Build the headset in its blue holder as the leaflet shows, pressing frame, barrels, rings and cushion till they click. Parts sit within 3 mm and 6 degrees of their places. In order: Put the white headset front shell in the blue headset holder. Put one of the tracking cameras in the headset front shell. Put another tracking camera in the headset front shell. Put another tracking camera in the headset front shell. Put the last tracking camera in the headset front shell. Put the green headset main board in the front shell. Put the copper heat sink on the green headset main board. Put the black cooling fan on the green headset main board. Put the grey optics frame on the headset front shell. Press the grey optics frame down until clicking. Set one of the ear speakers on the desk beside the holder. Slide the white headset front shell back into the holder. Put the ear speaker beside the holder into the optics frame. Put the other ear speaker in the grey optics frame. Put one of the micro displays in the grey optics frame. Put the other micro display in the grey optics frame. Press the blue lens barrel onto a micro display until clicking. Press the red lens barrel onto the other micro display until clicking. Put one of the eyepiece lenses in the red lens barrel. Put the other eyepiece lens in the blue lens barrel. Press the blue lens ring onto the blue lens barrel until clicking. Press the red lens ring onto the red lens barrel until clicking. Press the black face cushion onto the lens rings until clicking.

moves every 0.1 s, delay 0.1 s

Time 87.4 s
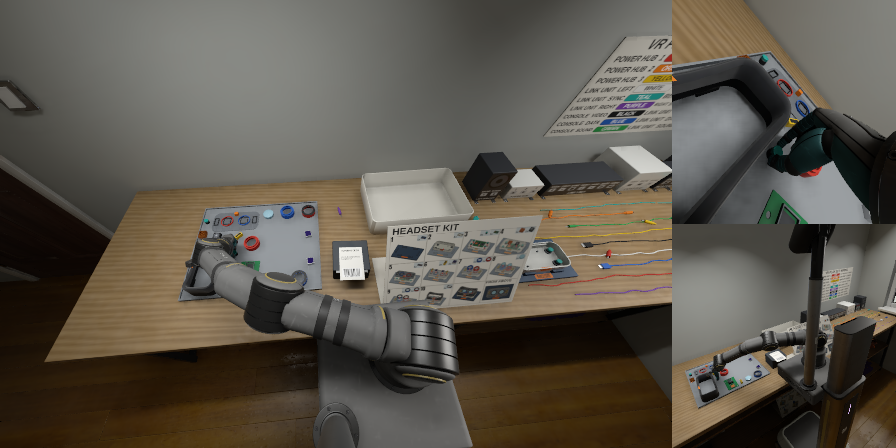C554 R408681349500600500490500599005t513527605i513553605m506536562e472600282 E495555

Rt501505499i501496499
Rt501510497i502491497m500500498
Rt501513495i502487495m500500497
hold
Rt501514495i502487496m500500497
hold
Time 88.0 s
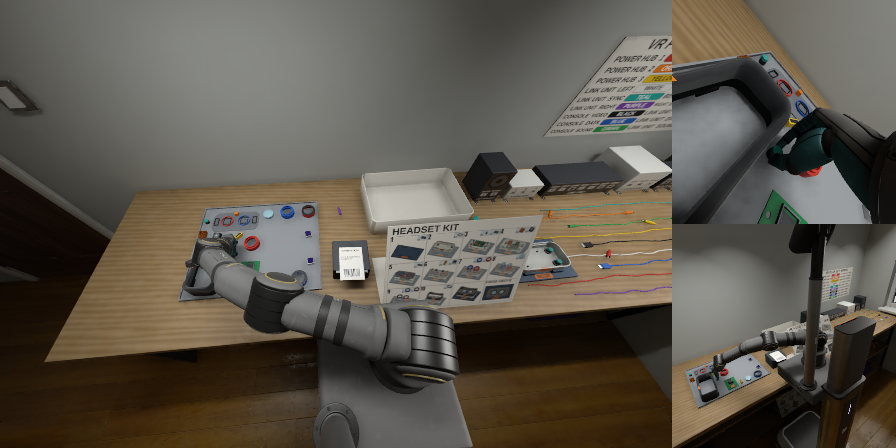C554 R408681349500600500490500599003t513529604i513552605m506536560e472600282 E495555

Rm500500497
hold
hold
R501493501m500500497
R501483501
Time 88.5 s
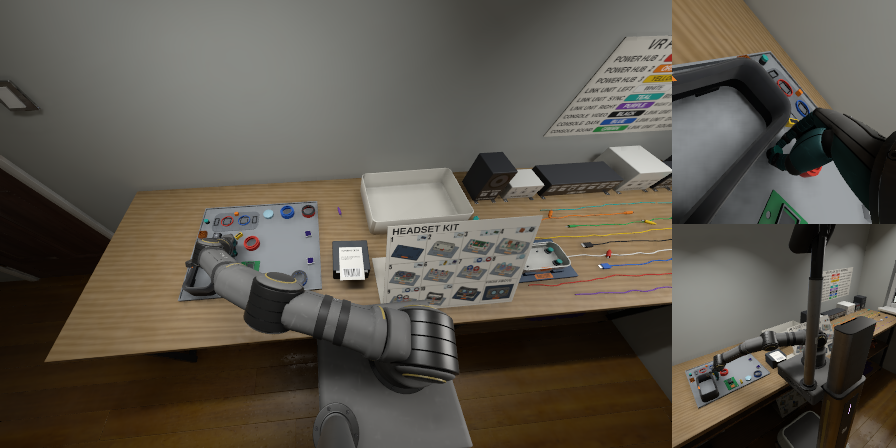C554 R408681349500600500490500599002t512529604i514552605m506536556e472600282 E495555

R501464500
R501447500
R501434500m500501499
R501432500
R501449500
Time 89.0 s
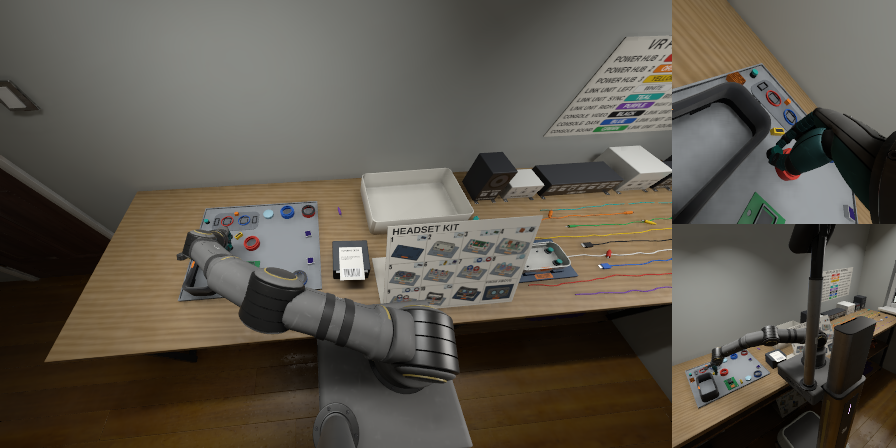C554 R408667349499600500490500599003t512529604i514552605m506537553e473591280 E495555

R502470500
hold
hold
Rt503513495
hold
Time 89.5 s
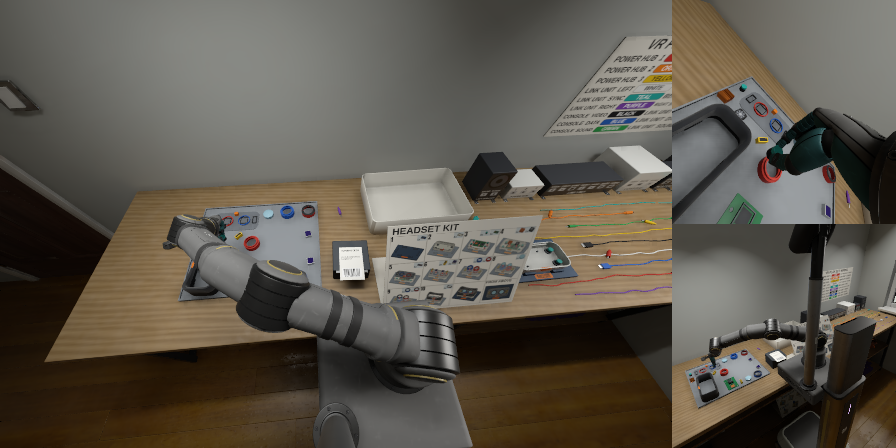C554 R409655349499600500490500599003t512529604i514552605m506537553e475584280 E495555

hold
B498495500
B495485500
R502498500 B491474500
B487465500
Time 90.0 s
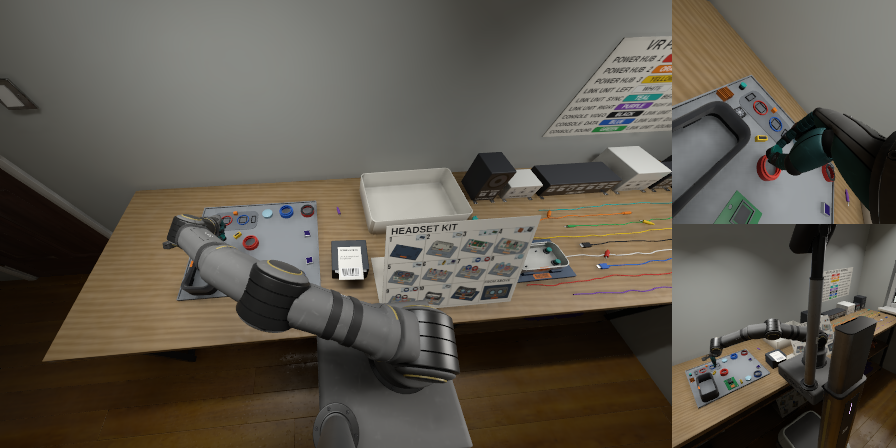C554 R409655349500600500490500599003t514530604i514552605m506537553e477584279 E495555

B484456500
B482449500
B480443500
Rt501512496i502486495 B478439500
B478436500
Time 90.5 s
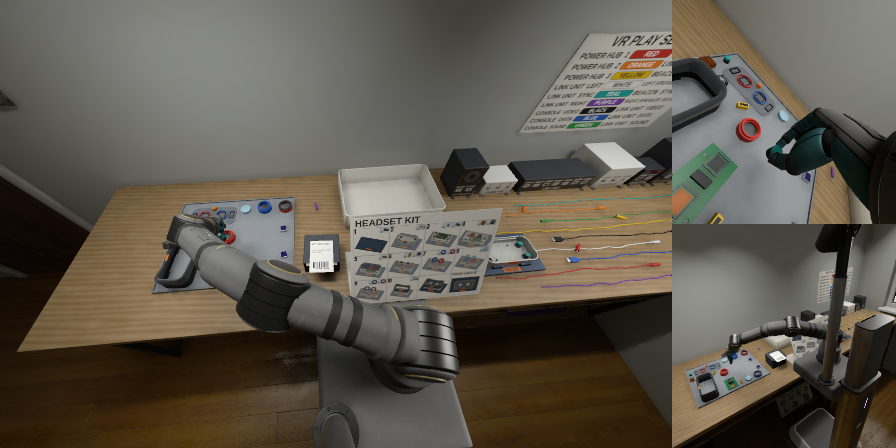C554 R409654349500600500490500599003t514530604i514552605m506537553e476584279 E495555

B478436500
B478439500
B479443500
B481448500
B484454500
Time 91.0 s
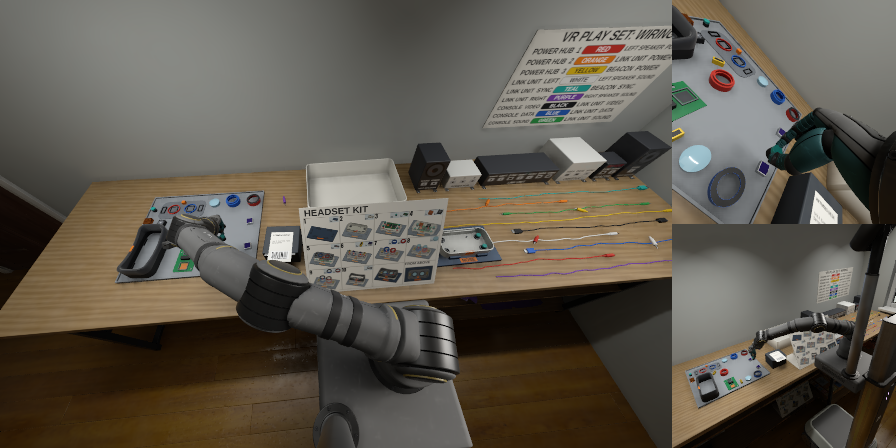C554 R408654349500600500490500599003t514529604i514552605m506537553e475584280 E495555

B487463500
B491473500
B494483500
hold
hold
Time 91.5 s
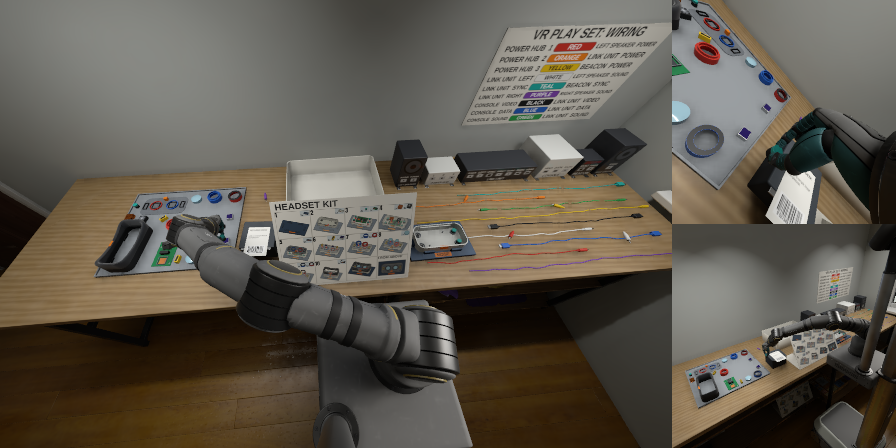C554 R408654349499600500490500599003t514529604i514552605m506537553e475584280 E495555

hold
hold
hold
R505474505500487500500
R509449511500473500500
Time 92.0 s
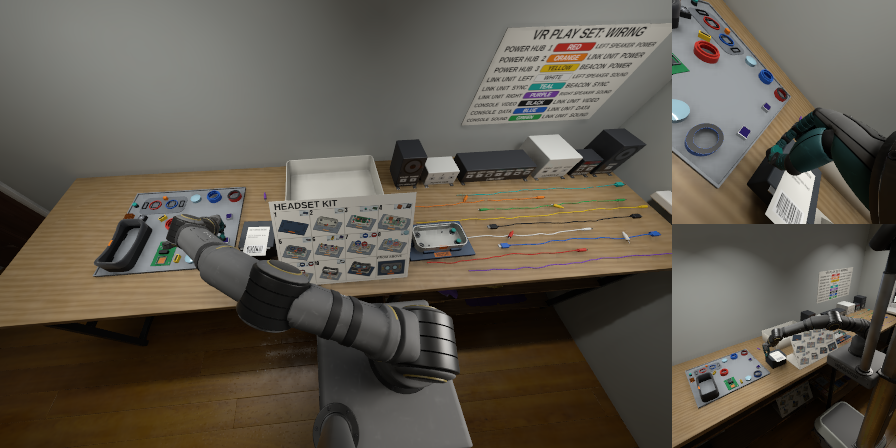C554 R408654349500600500490500599003t514529604i514552605m506537553e475584280 E495555

R517431519500463500500
R527429525500462500500
R541443532501470500500
R555460539501479500500
R565478543501487500500
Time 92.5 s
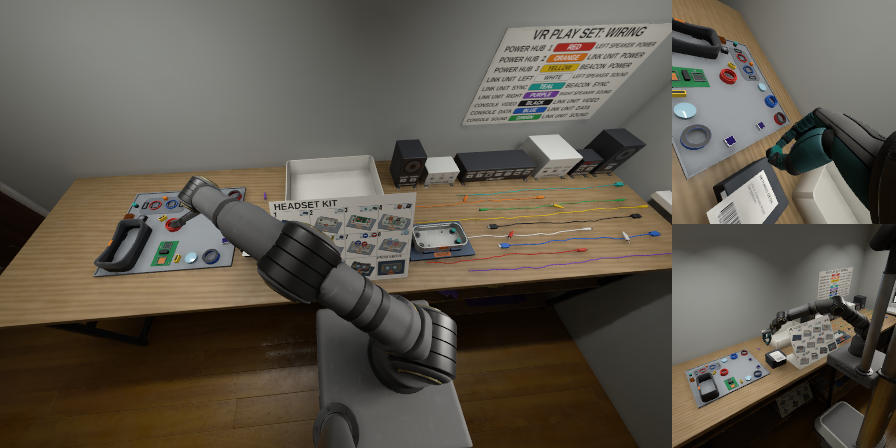C554 R415633356500600500452500588003t514529604i514552605m506537553e489566286 E495555

R571490546500491500500
R573496547500493500500
R574498547500494500500
R574499547500494500500
R574499546500494500500
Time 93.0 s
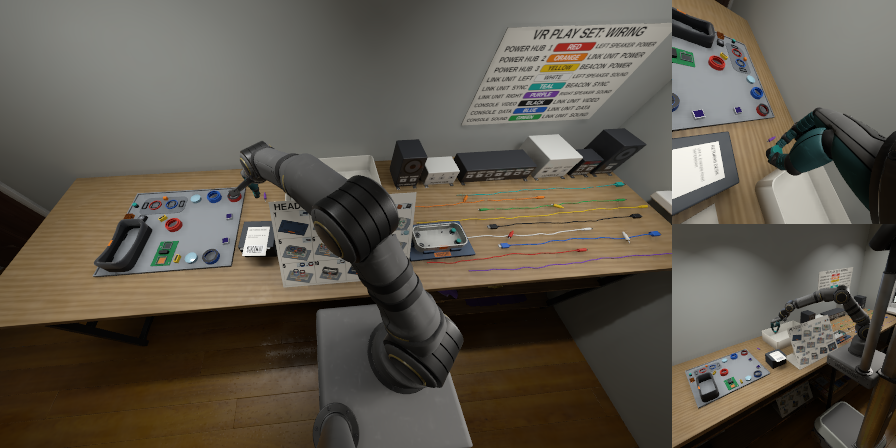C554 R441628373499600500440500580003t514529604i514552605m506537553e506557295 E495555

R574499547500494500500
R574499547500494500500
R575500547500494500500
R575500545500494500500
R578500538500494500500
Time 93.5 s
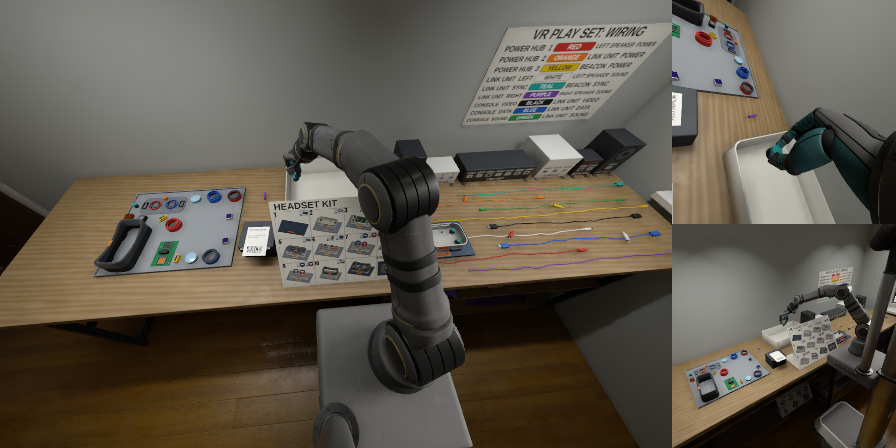C554 R470628391500600500434500575003t514529604i514552605m506537553e520557305 E495555

R581500528500494500500
R583500510500494500500
R583499493501494500500
R582499480500494500500e535485482
R582500472500493500500e531484478
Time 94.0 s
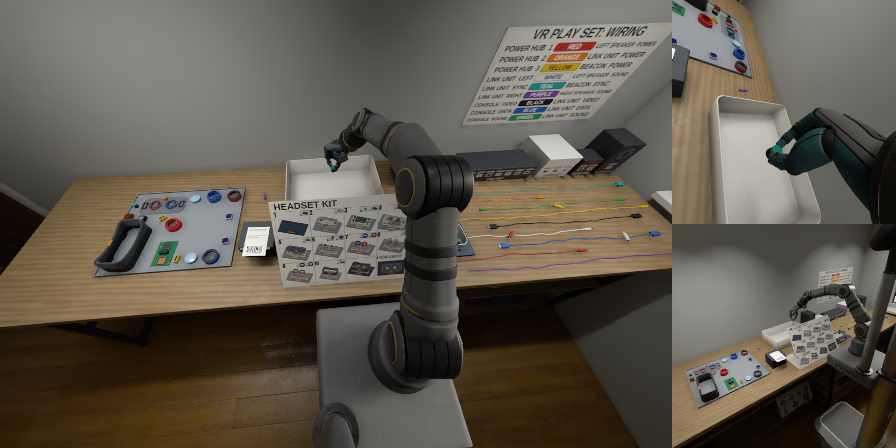C554 R500628400500600500428500569003t514529604i514552605m506537553e535559310 E495555

R581500469500493500500
R581501468500493500500
R580500467500494500500
R580501467499494500500
R580501467499493500500
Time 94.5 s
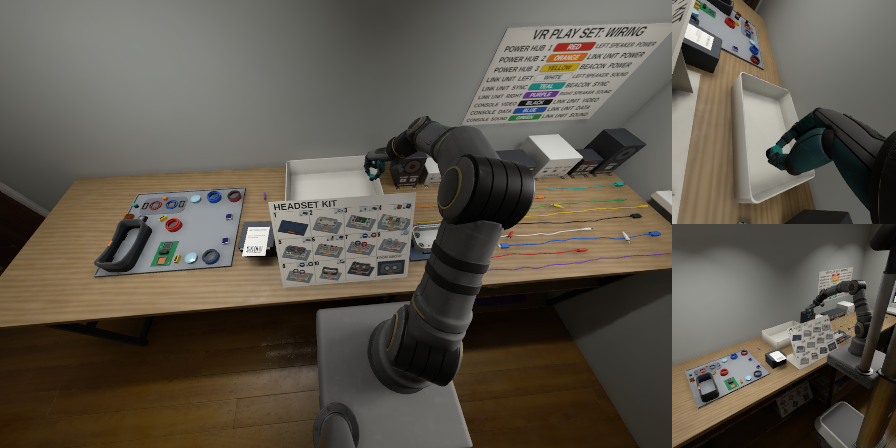C554 R532628389499600501422499563003t514529604i514552605m506537553e547554301 E495555

R580501467499493500500
R580501467499493499500
R576502468499491499500
R558502474499481499500t500512497i502486495
R538502482499470500500
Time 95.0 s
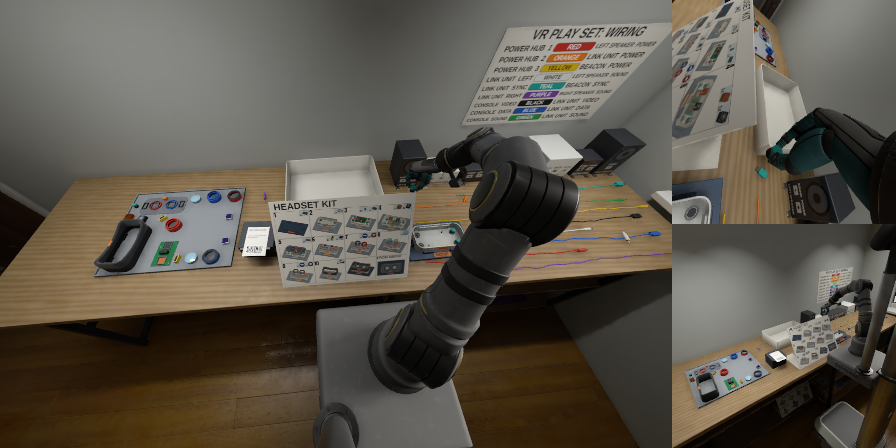C554 R562629376500600501417499555003t514529604i514552605m506537553e556554297 E495555

R521502490500460500500
R514502493500456500500
R510503494500454500500
R509504494500454500500t502513495
R507506494499454499500
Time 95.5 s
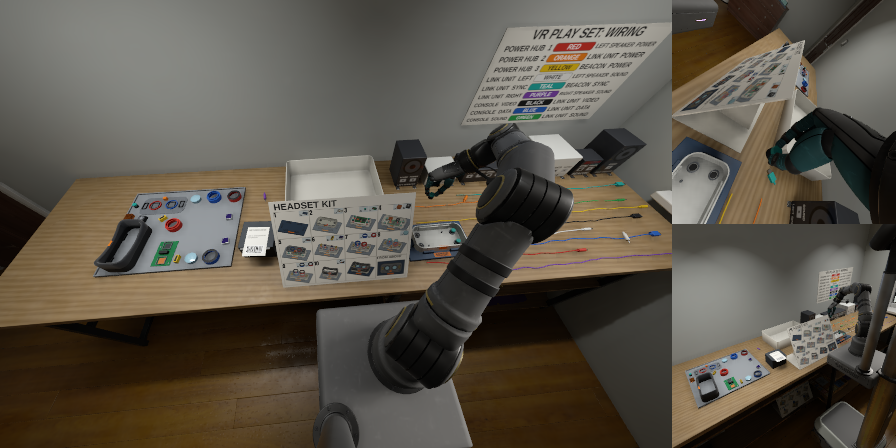C554 R573629370499600501400499509003t513528605i514551605m506537553e564563304 E495555

R506507494499454499500
R504509495500454499500
R503511496500455500500
R502519497500459500500
R502529497499465500500
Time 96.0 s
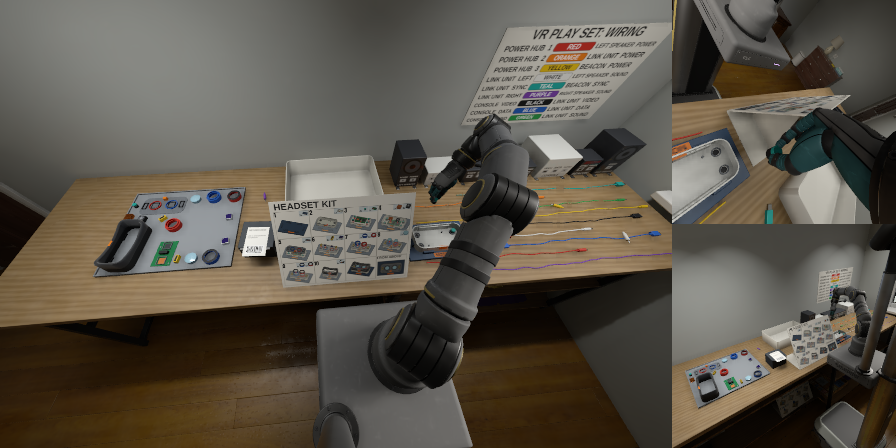C554 R575632368500600501414500449003t513529604i514551605m506537553e565574313 E495555

R502548498499477500500
R501565499500487500500
R501578499
R500581500
R499571500
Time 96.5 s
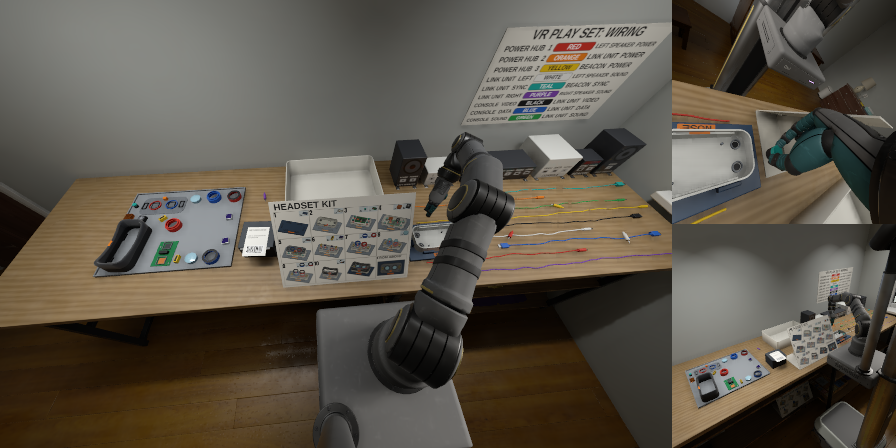C554 R576651367499600500434499425003t513529604i514551605m506537553e565584319 E495555

R499555500500500499500t503513496
R499537500
R500522499
R500511500
hold
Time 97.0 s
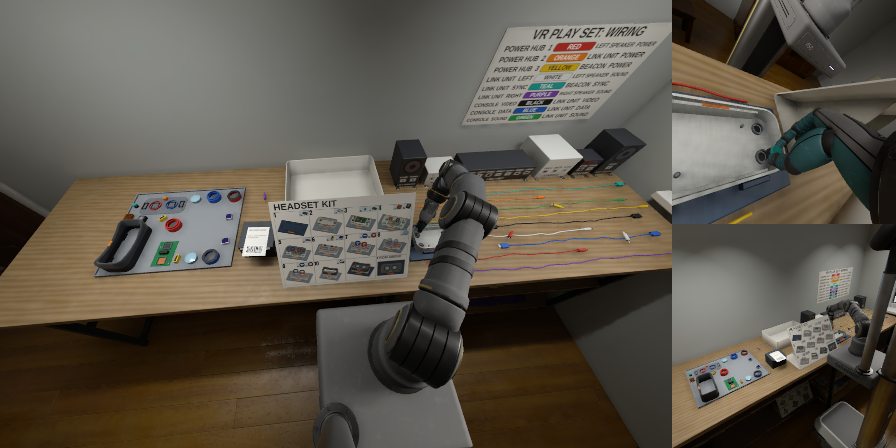C554 R576672367499600500434500425003t514529604i514551605m506537553e566595322 E495555

hold
R500500500
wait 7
R499500499
hold
hold
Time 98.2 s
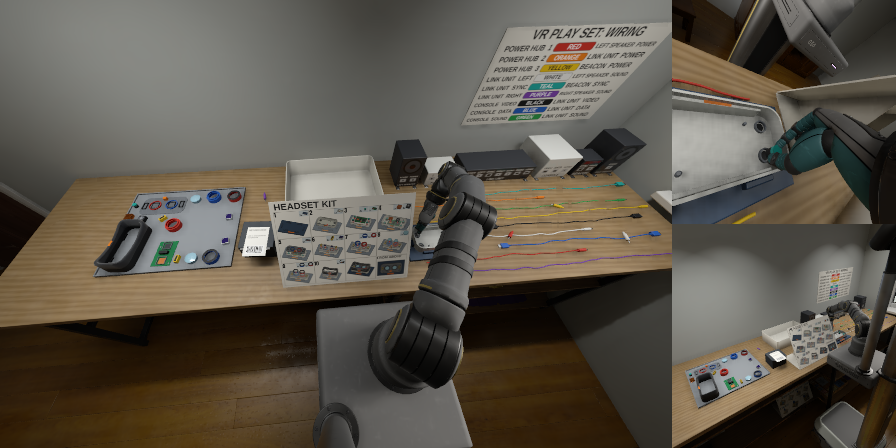C554 R576674367500600500434500425003t514529604i514551605m506537553e566595322 E495555

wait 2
R500501500
R500503499
R499504499
R499505499
R500505500
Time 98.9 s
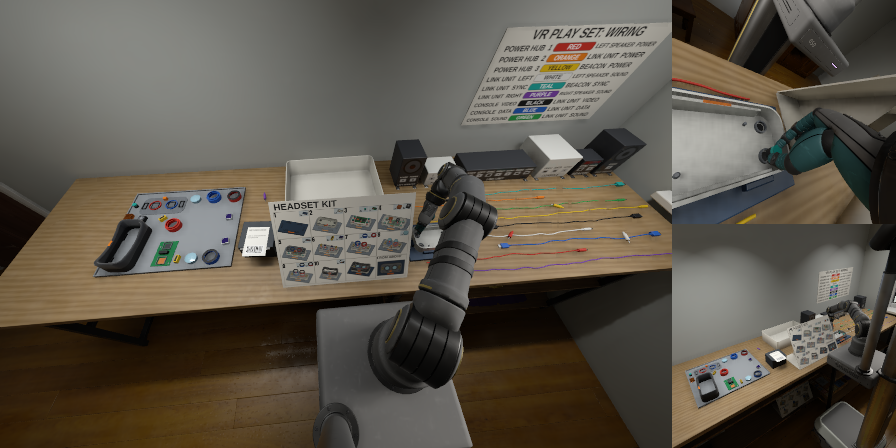C554 R575674367500600500434500425003t514529604i514551605m506537553e566595322 E495555

R500505500
R500504500
R499503500
R499503500
hold
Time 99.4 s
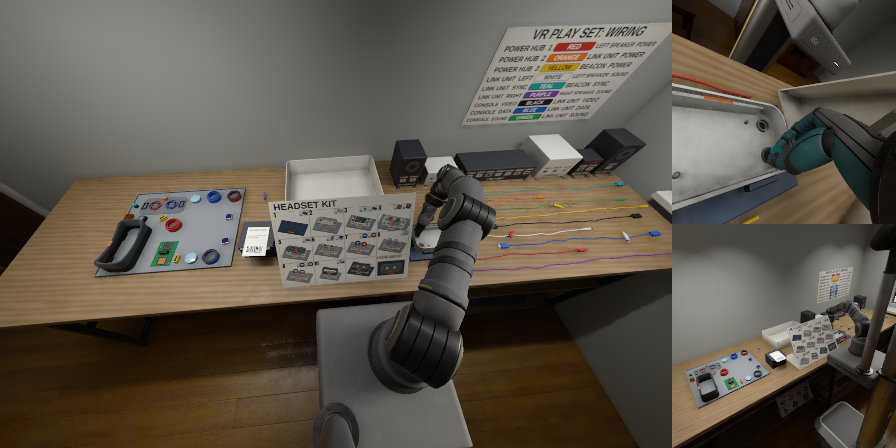C554 R575676367500600500434500425003t514529604i514551605m506537553e566596322 E495555

R499502499
R498502499
hold
R499502500
R500502500
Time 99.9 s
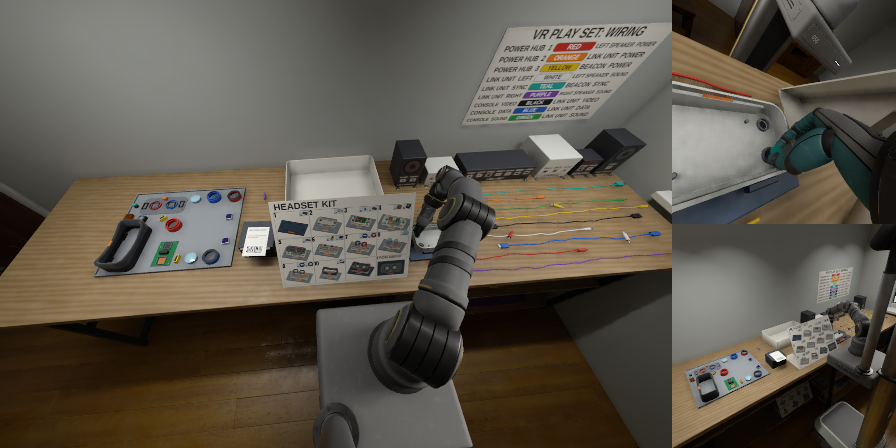C554 R575677367500600500434500425003t514528604i514551605m506537553e566596322 E495555

R501503500
hold
R501503500
hold
hold
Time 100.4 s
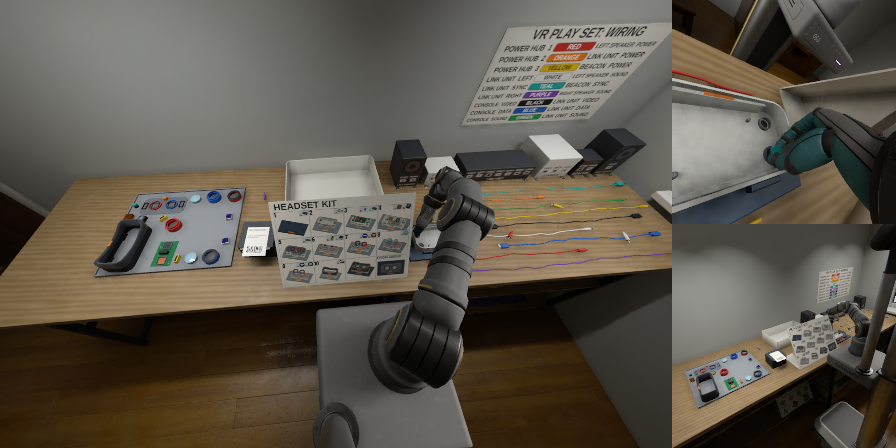C554 R575678367500600500434500425003t514529604i514551605m506537553e566597323 E495555

hold
hold
hold
hold
hold
Rt502510497i501490497
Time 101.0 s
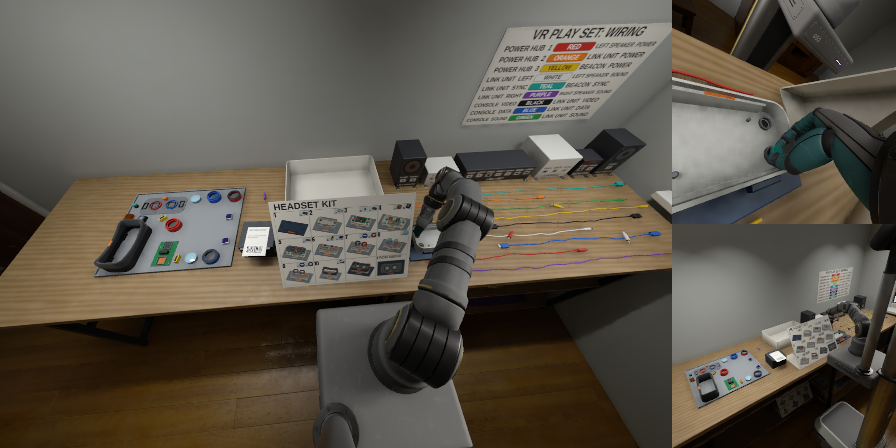C554 R575679367500600500434500425003t514528604i514551605m506537553e566597323 E495555

R500500500t500503499i500497499
R500499500t500499500i500501500
Rt500499500i500501500
R500498500t500498500i500502500
R500496500t500498500i500502500
R500493500t500497500i500503500
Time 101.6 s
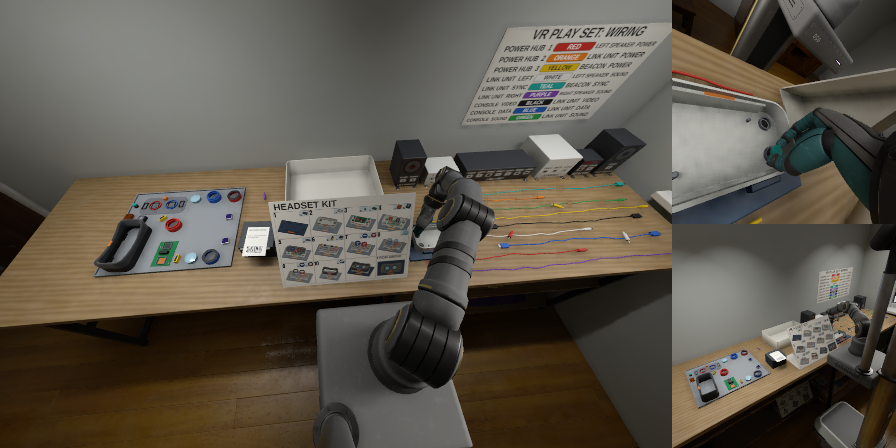C554 R575678367500600500434500425007t514526605i514553605m506537553e566597323 E495555

R499485501i500501500
R496465502
R491443506500501500500t500498500m500500502
R479432513500506500500t499499500i499500500m500499505
R466431522500512500500m500500505
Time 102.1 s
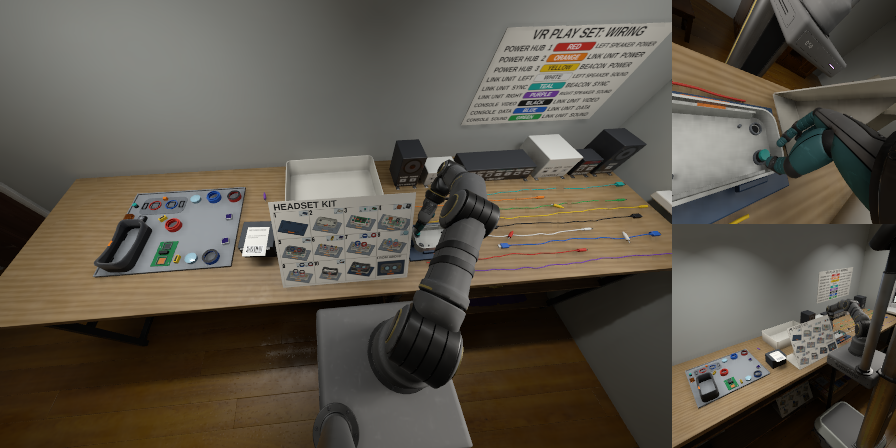C554 R574669367500600500434500425010t514523605i514555605m506537553e565591321 E495555

R454437530500517500500i499501500m500500505
R446443535500520501500m500500505
R440449537500522501500m500499503
R437453537500522501500m499500502
R431461536500523501500
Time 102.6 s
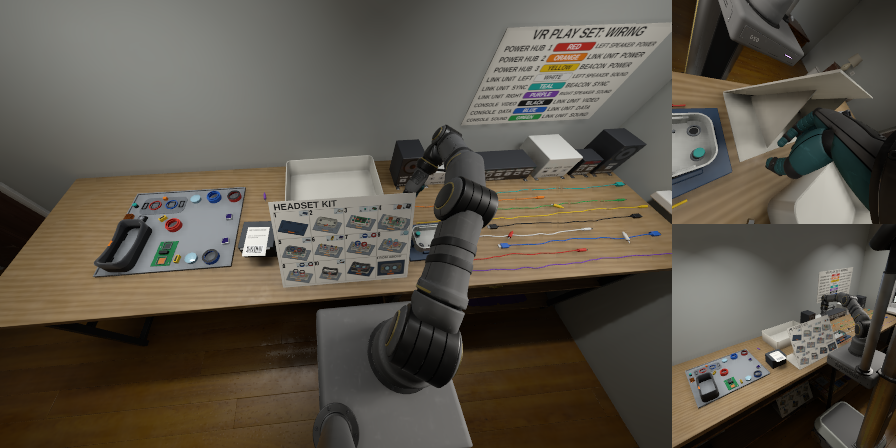C554 R558645379500600501420501440011t513523605i513556605m506536561e559584322 E495555

R425471533500523501500m500500501
R420482528500524501500m500500501
R417490525500524501500
R415495521500525501500
R414498519500524501500
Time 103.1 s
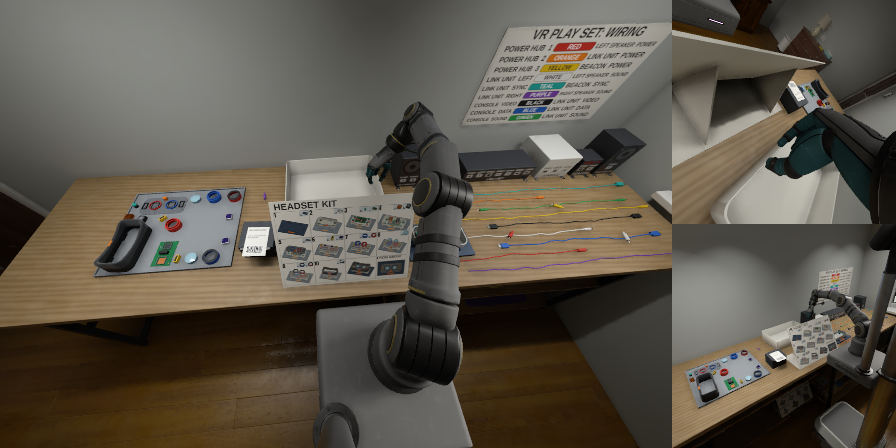C554 R529634391501600500405501468011t513523605i513556605m505536562e548582325 E495555

R413499513501524501500
R412500508501523501500
R412500501501523501500
R412500497501523501500
R413500493501523501500
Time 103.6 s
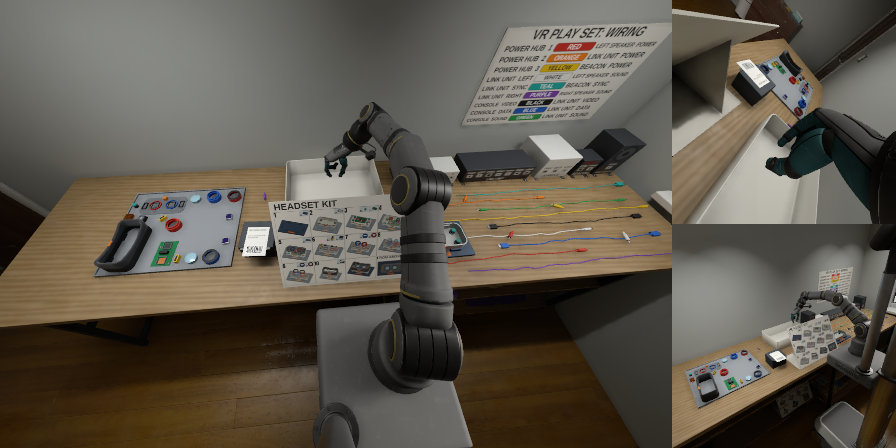C554 R495634397500600500400500499011t513523605i513556605m505536562e536577324 E495555

R413500491501522501500
R414501486501522500500
R414502481500521500500e454493483
R416503475501521500500
R418504470501521501500
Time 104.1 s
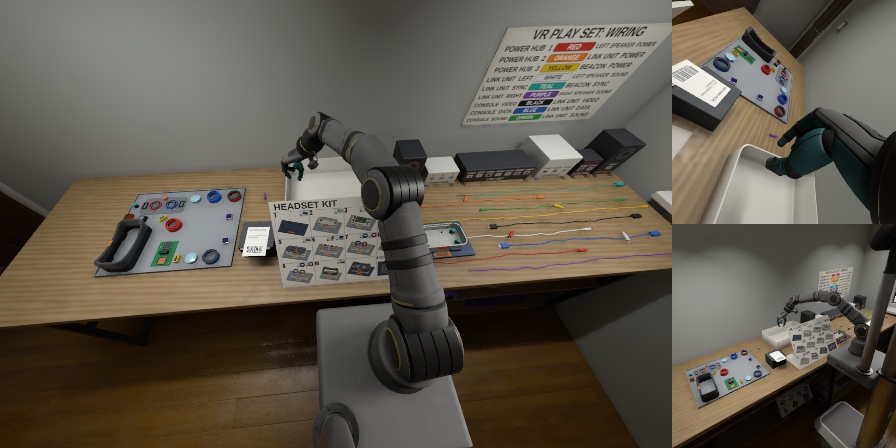C554 R461634393500600500404500528011t513523605i513556605m505536562e521573319 E495555

R419504467501520501500
R420505465501520501500
R420505464501520501500
R424504465501519500500
R444502474501514501500
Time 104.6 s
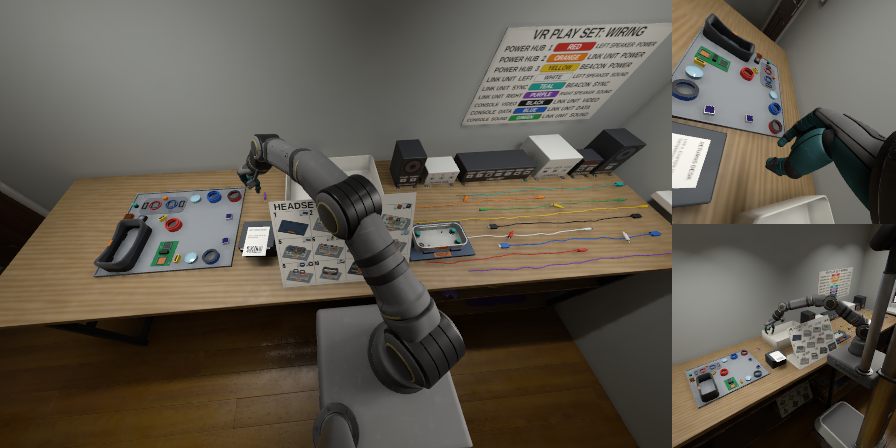C554 R429636381500600500415500553011t513523605i513556605m505536562e502573311 E495555

R467501484
hold
hold
hold
hold
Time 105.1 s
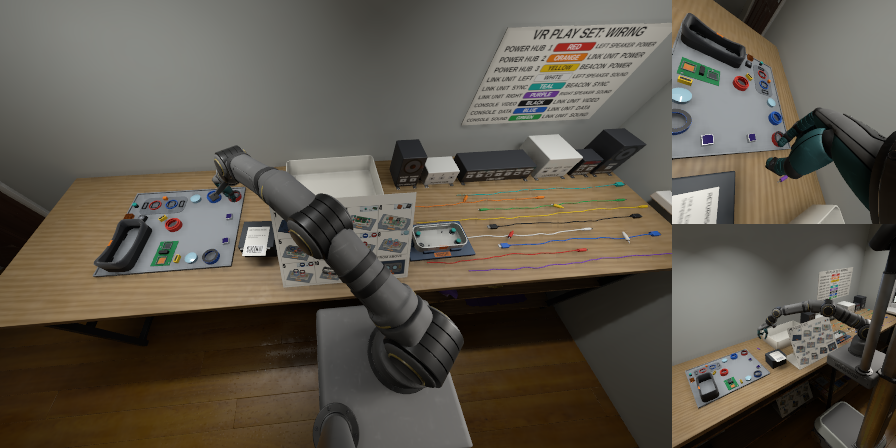C554 R415637375500600500423499563011t513523605i513556605m505536562e492578305 E495555

hold
B501504500
B504511500
B507520500
B509528500
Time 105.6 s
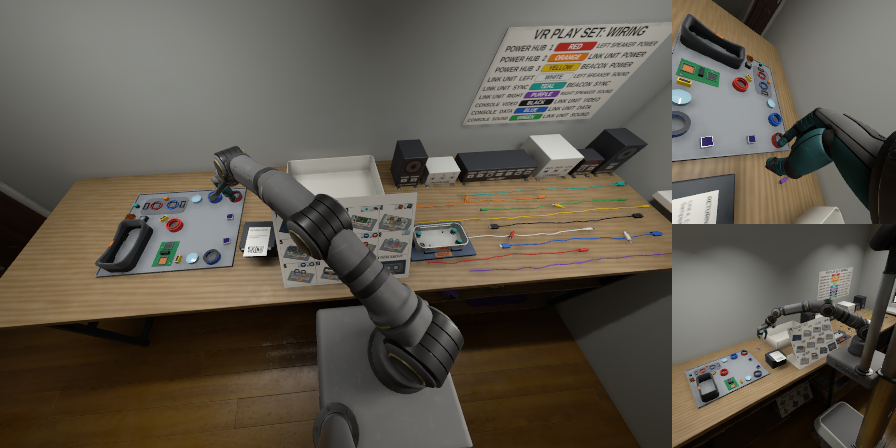C554 R414636375499600501423499563011t513523605i513556605m505536562e491578306 E495555

B512535500
B515541500
B517548501
B518554501
B520558500
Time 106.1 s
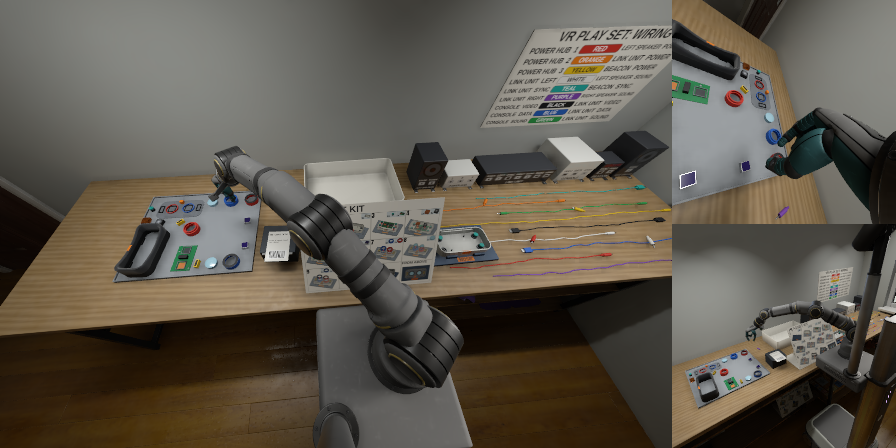C554 R414637375499600501423499563011t513523605i513556605m505536562e492578305 E495555

B521562500
B522565501
B523567501
B523568500
B523568500
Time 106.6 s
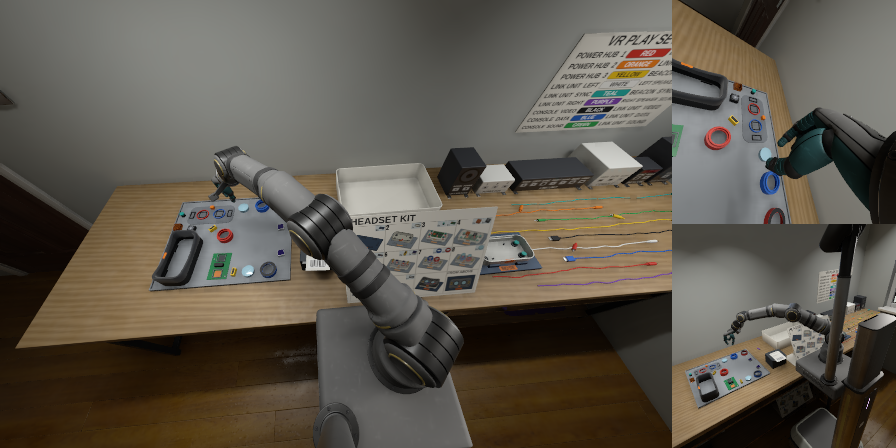C554 R415637375499600501423499563011t513523605i513556605m505536562e492578306 E495555

B523566500
B522564501
B521561501
B519557500
B518552500
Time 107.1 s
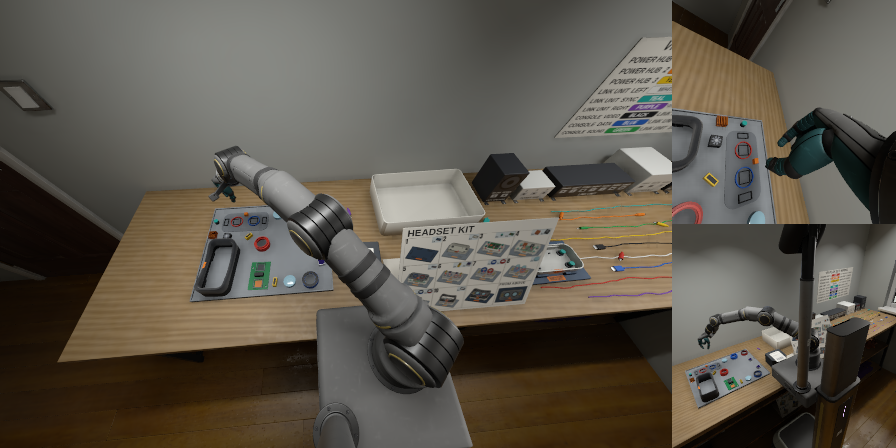C554 R415637375500600501423499563011t513523605i513556605m505536562e492577305 E495555

B516546500
B514539501
B511532500
B508525500
B506517500
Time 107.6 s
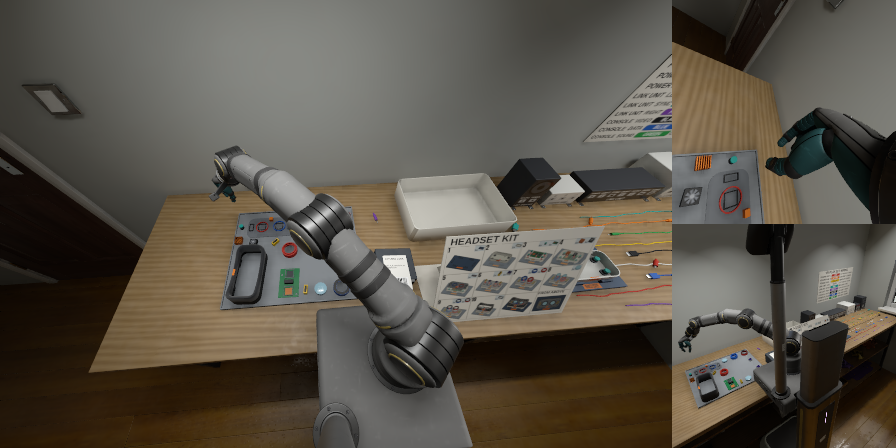C554 R415637375500600501423499563011t513523605i513556605m505536562e493577305 E495555

B503509500
hold
hold
hold
hold
